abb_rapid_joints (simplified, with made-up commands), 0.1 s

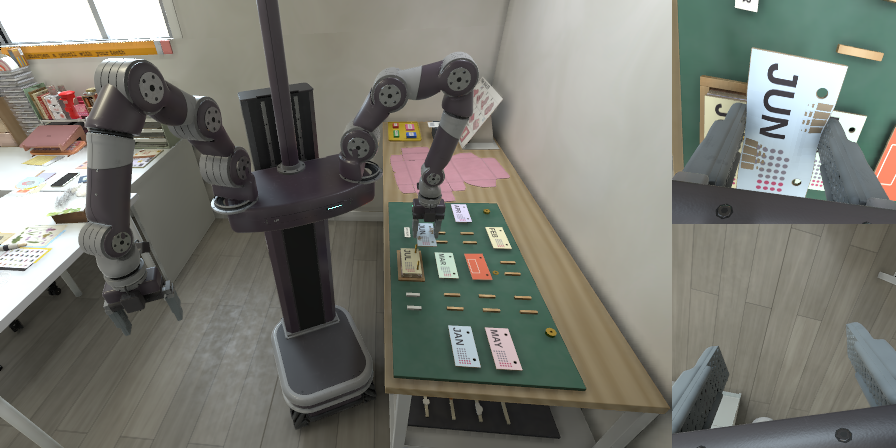R joints 38 22 17 109 0 31 -38, 341 -410 1034, 0 0 -100, 0 100 0, 94. L joints 61 30 35 128 2 -14 -88, 162 374 900, -1 1 -100, 42 91 1, 58. Torso joints 799. Base. Camera 931 -165 1621, -77 23 -59, 33 94 -5
T_ROB_R: MoveAbsJ [38.3,22.1,17.1,109.4,-0.1,31.3,-38.2], v10, fine, tool0;
T_ROB_R: g_MoveTo 94.0;
T_ROB_L: MoveAbsJ [60.7,30.3,34.7,128.4,2.1,-13.7,-87.9], v10, fine, tool0;
T_ROB_L: g_MoveTo 57.9;
Set_torso [799.4];
Set_base [0.0,0.0,0.0];

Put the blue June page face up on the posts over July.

T_ROB_R: MoveAbsJ [38.4,22.2,17.1,109.4,0.0,31.4,-38.4], v10, fine, tool0;
T_ROB_L: MoveAbsJ [48.8,29.6,37.8,130.7,0.2,-18.4,-74.1], v500, fine, tool0;
T_ROB_L: g_MoveTo 57.6;
Set_base [0.0,-0.1,0.0];
